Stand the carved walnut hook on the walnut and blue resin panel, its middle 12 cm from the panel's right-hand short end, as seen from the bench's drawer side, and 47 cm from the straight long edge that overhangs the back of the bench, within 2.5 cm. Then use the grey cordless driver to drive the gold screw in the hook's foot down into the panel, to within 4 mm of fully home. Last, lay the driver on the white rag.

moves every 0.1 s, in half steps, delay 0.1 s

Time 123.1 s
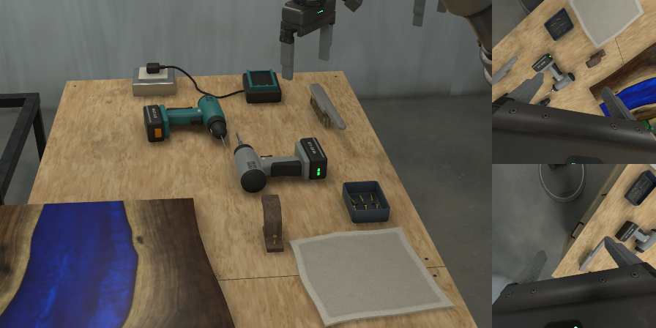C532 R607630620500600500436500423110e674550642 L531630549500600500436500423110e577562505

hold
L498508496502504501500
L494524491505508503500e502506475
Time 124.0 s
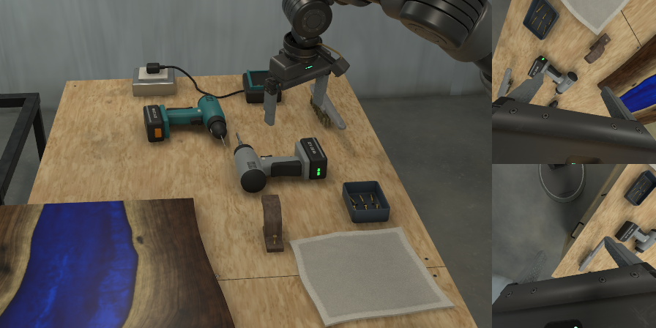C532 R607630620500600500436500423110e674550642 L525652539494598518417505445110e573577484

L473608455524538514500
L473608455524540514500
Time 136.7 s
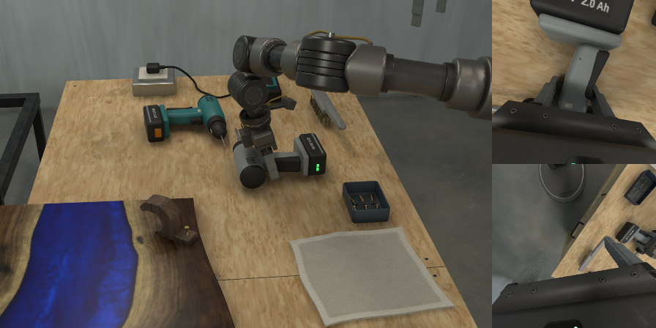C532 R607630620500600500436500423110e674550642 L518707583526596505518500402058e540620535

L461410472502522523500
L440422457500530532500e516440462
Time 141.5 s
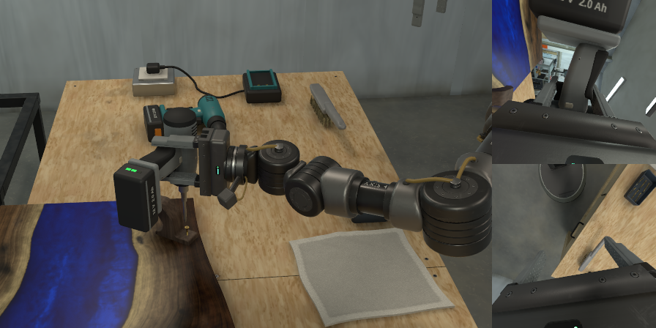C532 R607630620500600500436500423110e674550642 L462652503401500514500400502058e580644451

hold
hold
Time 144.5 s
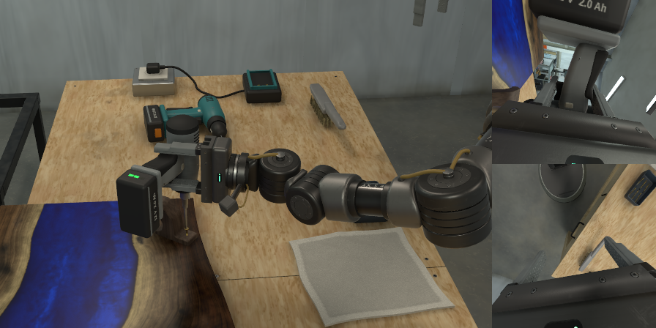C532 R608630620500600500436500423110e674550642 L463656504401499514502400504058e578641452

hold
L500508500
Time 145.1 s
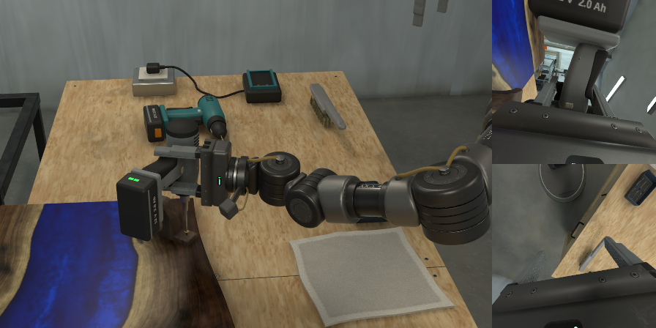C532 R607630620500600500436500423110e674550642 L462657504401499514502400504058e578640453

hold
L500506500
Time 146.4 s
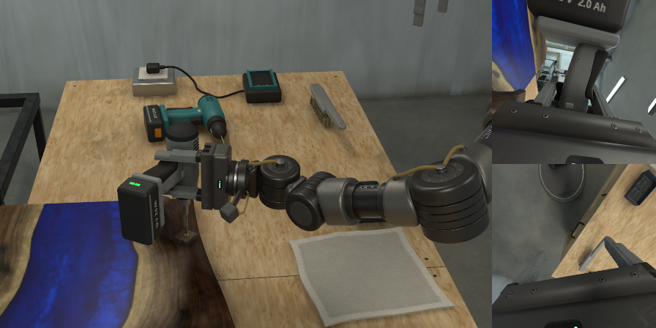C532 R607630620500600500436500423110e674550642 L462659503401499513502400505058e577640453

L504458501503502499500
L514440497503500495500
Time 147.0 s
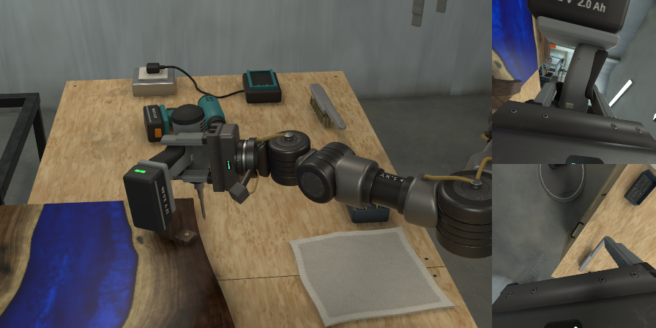C532 R607630620500600500436500423110e674550642 L469652501402513516487401502058e585642448

L614538471494500445500
L615546476490496443500
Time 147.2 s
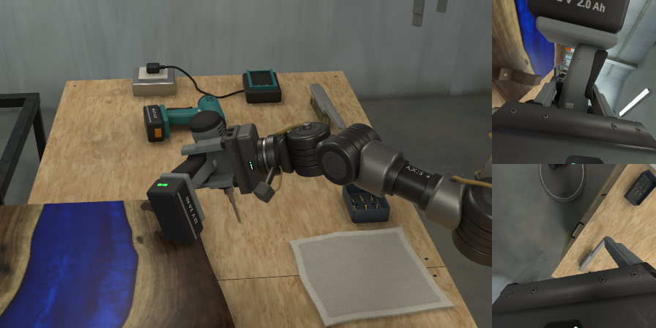C532 R607630620500600500436500423110e674550642 L480655498406531516469405503058e591643445

L612550481489492444500
L609552489486490445500
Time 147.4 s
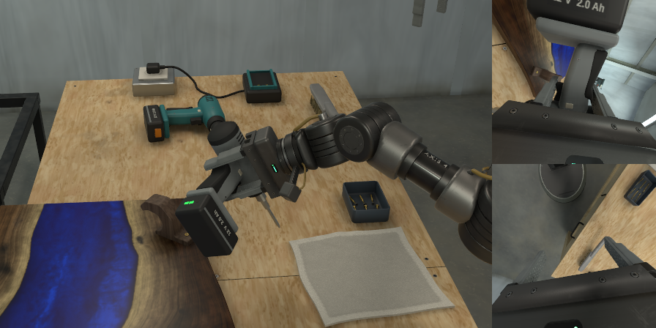C532 R607630620500600500436500423110e674550642 L492661495414549513451413505058e594641443

Re500502500 L604552493485488447500e469450513
L584542497486488457500e469446518
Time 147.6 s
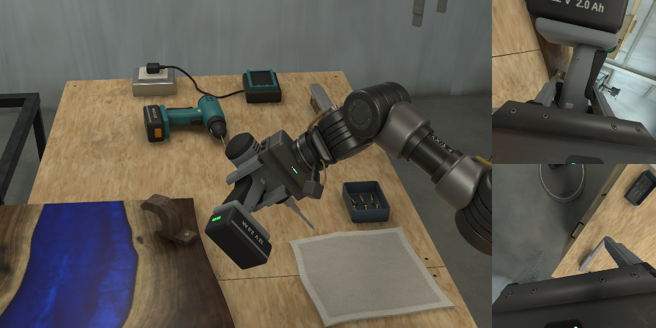C532 R607630620500600500436500423110e674550642 L500665494422562509439421506058e593638443

L565532500489492466500e478442514
L554524503492494473500e487436513
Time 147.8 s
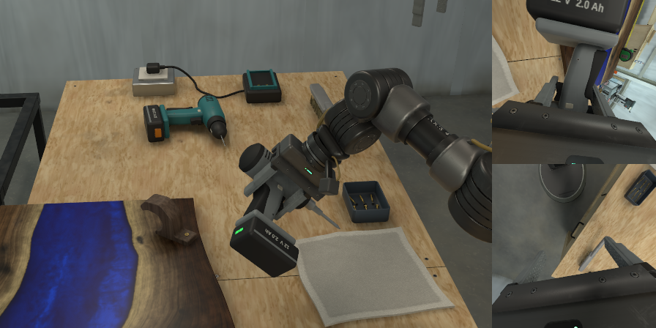C532 R607630620500600500436500423110e674550642 L510671493434575501425434506059e590632445

L551524503491494474500e488432514
L554528505491492474500e484432520
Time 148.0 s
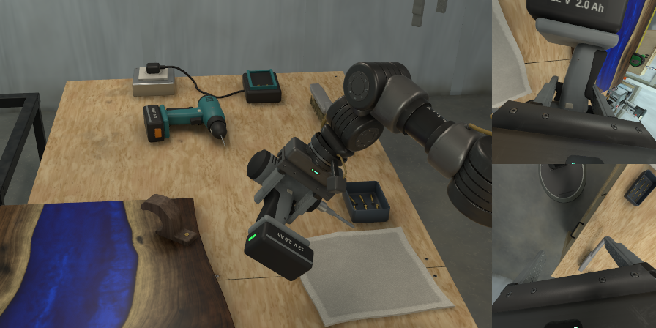C532 R607630620500600500436500423110e674550642 L515673493442581498419442506058e589626446

L562534508490490472500e480430525
L568534507490490469500e475438529
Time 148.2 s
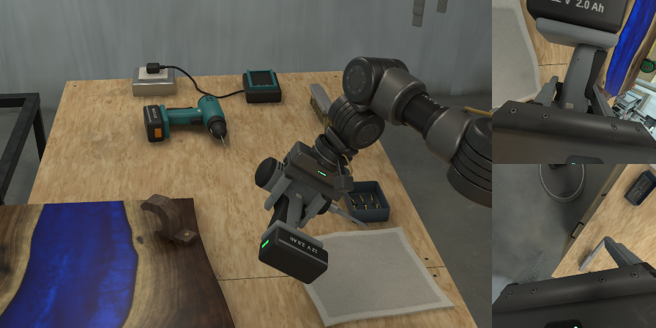C532 R607630620500600500436500423110e674550642 L520677493450586494414450505058e588620447

L575538507489488466500e471438536
L586546508488486461500e461446544
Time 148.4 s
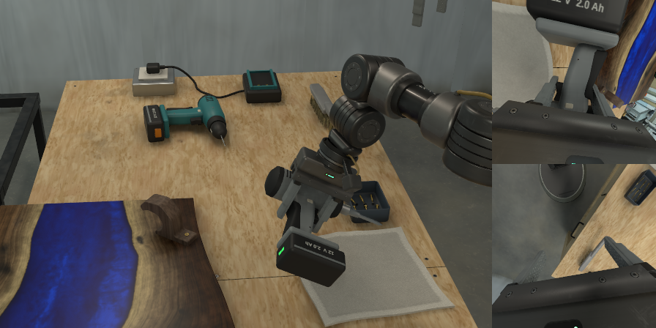C532 R607630620500600500436500423110e674550642 L527681494460591489409460503058e585613450

L599554511486484457500e451456551
L605558513485484454500e445464557
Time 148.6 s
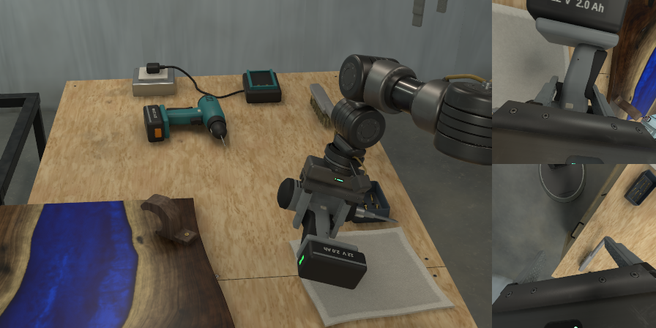C532 R607630620500600500436500423110e674550642 L536687494473595483404473499059e582608454

L600562512486484457500e443470563
L577564511490488469500e449478557
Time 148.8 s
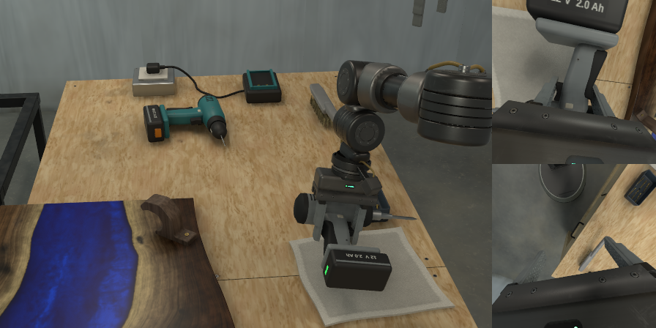C532 R607630620500600500436500423110e674550642 L546694496489597477401488495059e576604460

L550564507495494479500e456488550
L525550502497498491500e467492538
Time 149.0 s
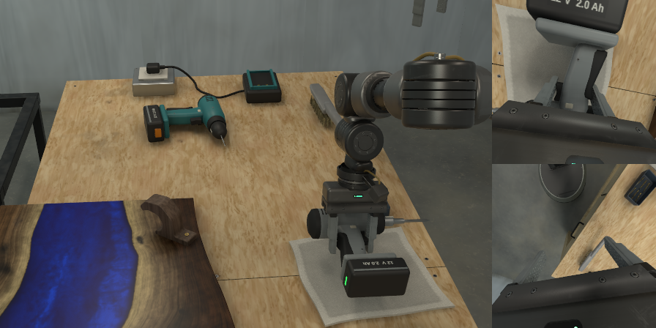C532 R607630620500600500436500423110e674551642 L553701497499597474400497491059e571603465

L510536499e475494529
L503520502e485498519
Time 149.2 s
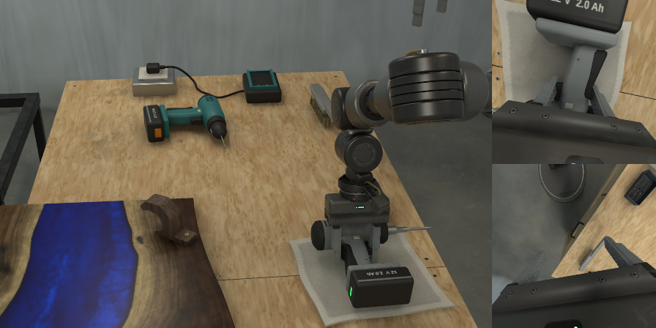C532 R607630620500600500436500423110e674550642 L554707497502596473400500491059e567603469

L503508502e494500508
Le498498506
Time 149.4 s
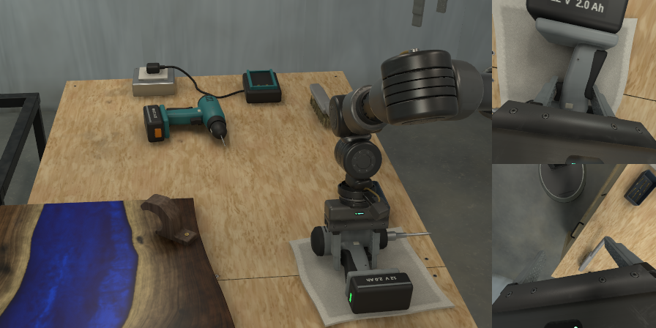C532 R607630620500600500436500423110e674550642 L554709497502596473400500491059e565603471

hold
L502494501
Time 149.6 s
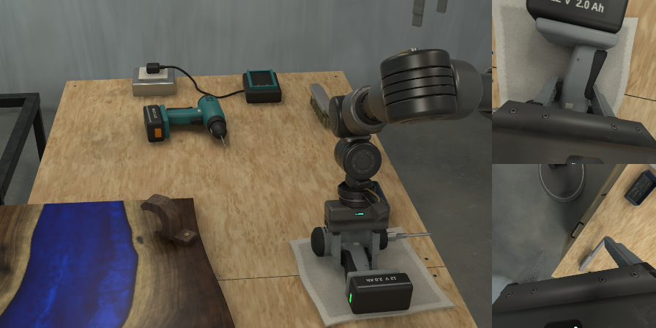C532 R607630620500600500436500423110e674551642 L554709497502596473400500491059e565603471

hold
hold
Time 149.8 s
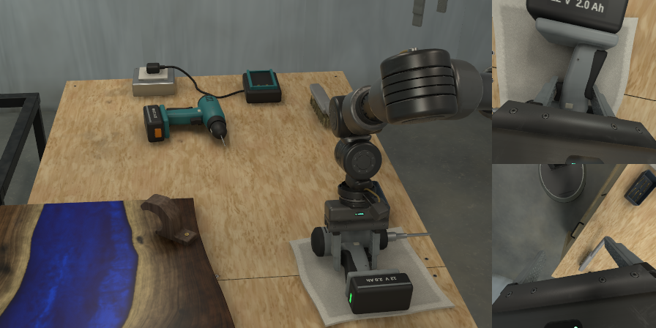C532 R607630620500600500436500423110e674550642 L554709497502596473400500491059e565603471

L502494501500500500531
L502500501
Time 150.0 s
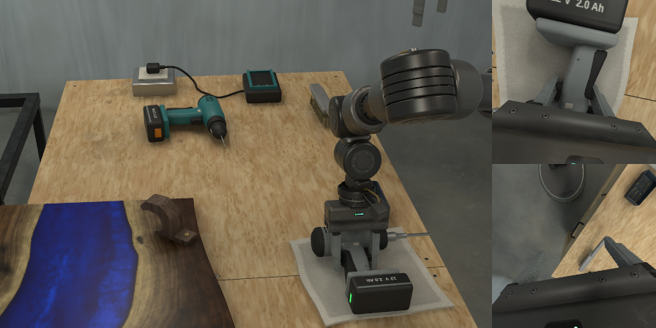C532 R607630620500600500436500423110e674550642 L554709497503596473400500491059e565603471

hold
hold
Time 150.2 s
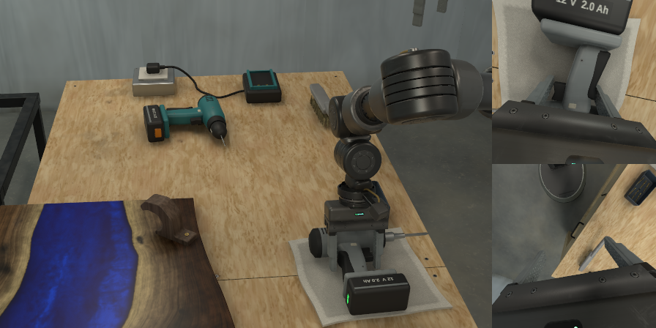C532 R607630620500600500436500423110e674550642 L554709497503596473400500491080e565603471

hold
L501494503
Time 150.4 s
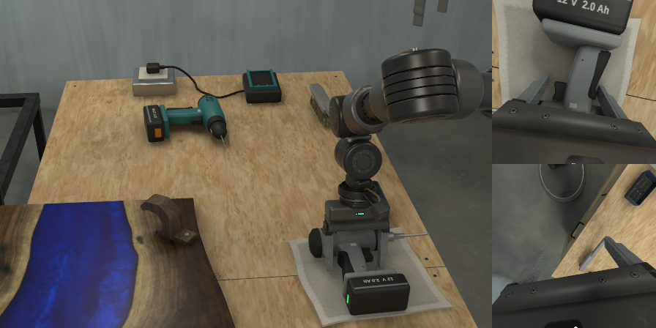C532 R607630620500600500436500423110e674550642 L554709497502596473400500491090e565603471

L501482506
L501462510
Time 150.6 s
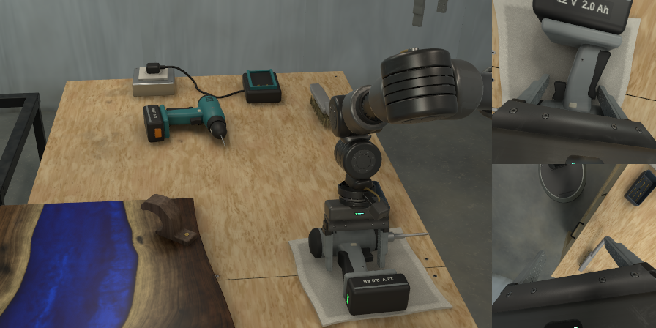C532 R607630620500600500436500423110e674550642 L554709497503596473400500491090e565603471

L500440514
L499420516
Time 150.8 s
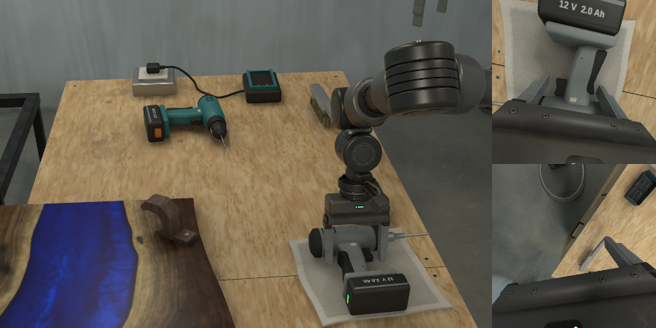C532 R607630620500600500436500423110e674550642 L554704498503596473400500490090e566600472

L499408512e543406519
L500416507e544406527
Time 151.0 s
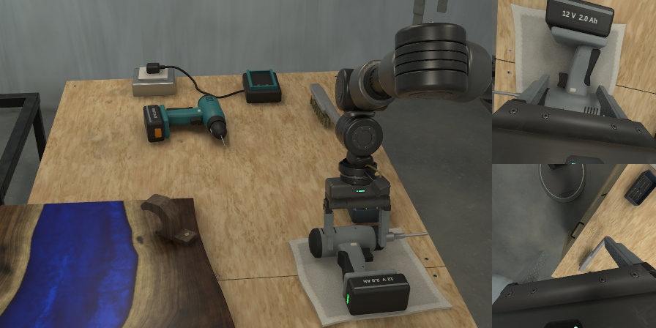C532 R607630620500600500436500423110e674550642 L554696500502596473400500491090e568594473

L501436503e539430517
L502462501501500498500e524466507
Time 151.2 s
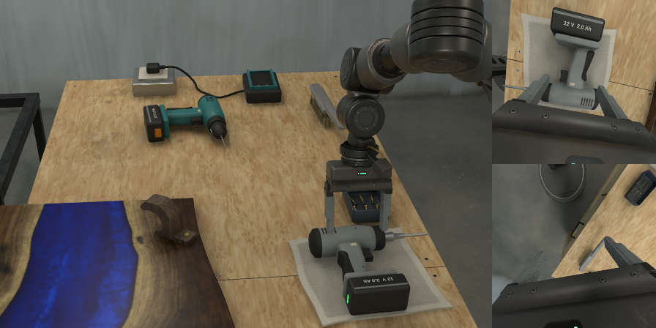C532 R607630620500600500436500423110e674550642 L554688500502596473400500491090e573584476

hold
hold
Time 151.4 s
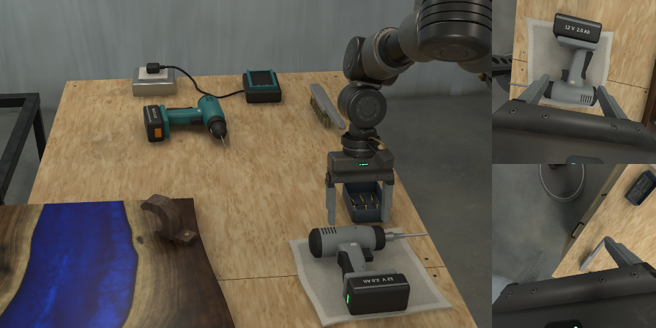C532 R608630620500600500436500423110e674550642 L554685500503596473400500491090e576580477

hold
hold
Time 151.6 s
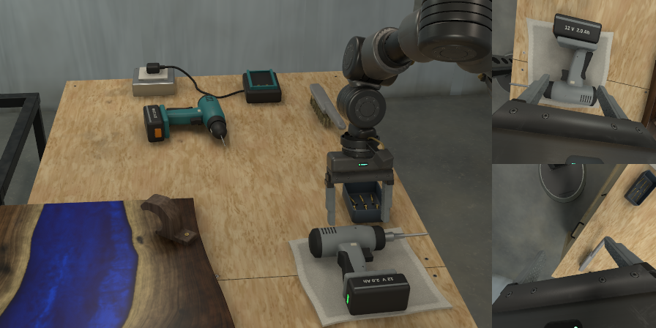C532 R607630620500600500436500423110e674550642 L554685500503596473400500491090e576580477

hold
hold
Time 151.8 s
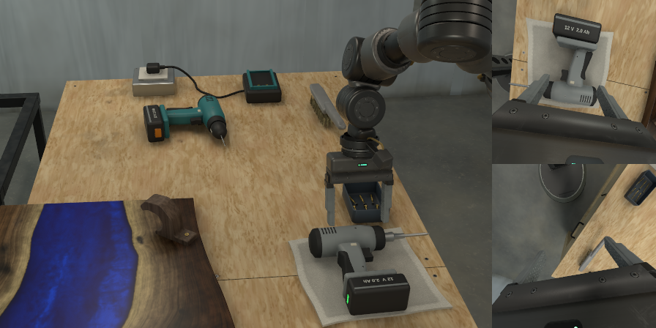C532 R607630620500600500436500423110e674550642 L554685500503596473400500491090e576580477

hold
hold
hold
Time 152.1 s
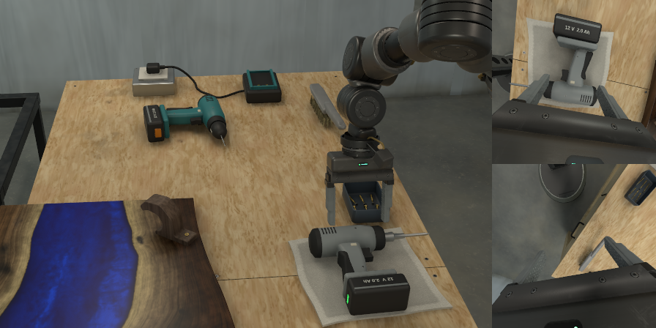C532 R607630620500600500436500423110e674550642 L554685500503596473400500491090e576580477

hold
hold
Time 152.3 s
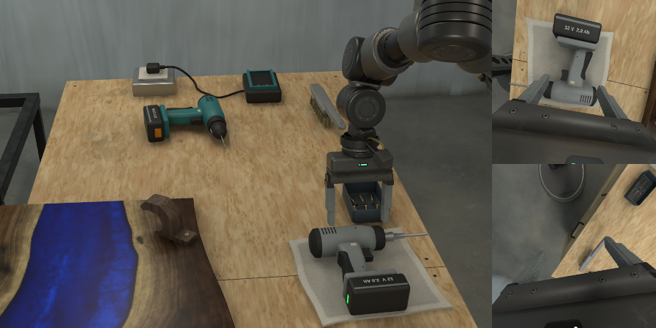C532 R607630620500600500436500423110e674550642 L554685500503596473400500491090e576580477

hold
hold
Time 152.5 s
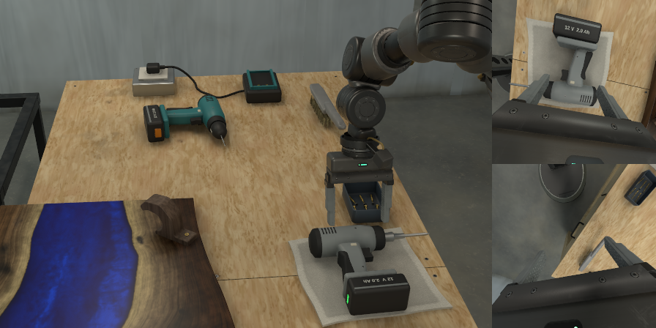C532 R607630620500600500436500423110e674550642 L554685500503596473400500491090e576580477

hold
hold
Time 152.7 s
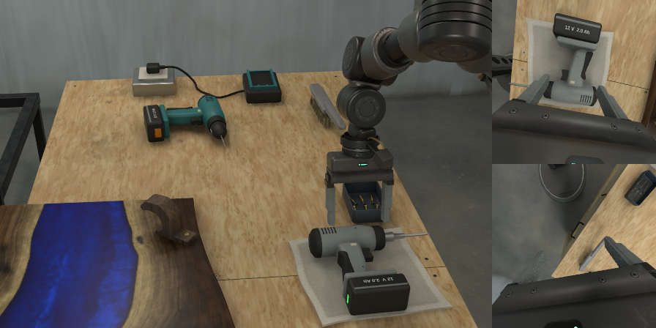C532 R607630620500600500436500423110e674550642 L554685500503596473400500491090e576580477

hold
hold
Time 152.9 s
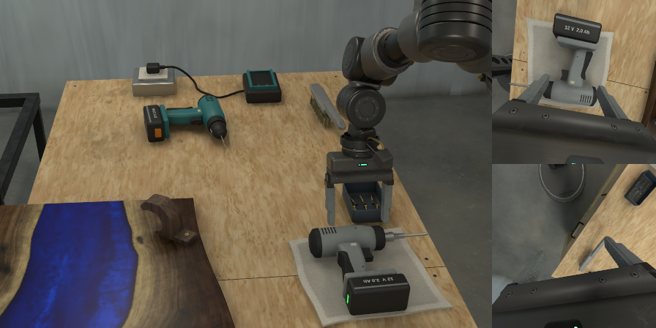C532 R607630620500600500436500423110e674550642 L554685500503596473400500491090e576580477

done
